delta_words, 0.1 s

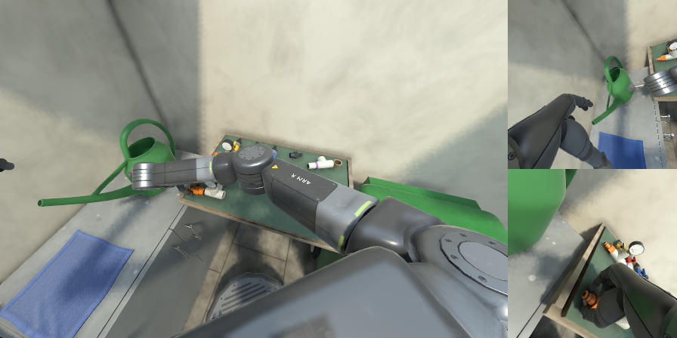R -237 564 377, 17 98 -6, 32 0 95, 19, tips 15 23 124, 15 71 126, 6 43 72, -10 40 64, -22 40 57. L -459 241 156, 0 100 0, 35 0 -94, 96, tips 15 12 123, 24 -106 124, 6 -106 125, -10 -40 66, -22 -39 60. Base. Head -20 49. Camera 599, 0 76 65, 100 0 0

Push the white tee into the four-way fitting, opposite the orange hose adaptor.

R right 0 close 1t500500500i500500500m500500502r500500502l501499503 L right 0 tipaway 0t500500500i500499500r500500500l500500500 B500500500
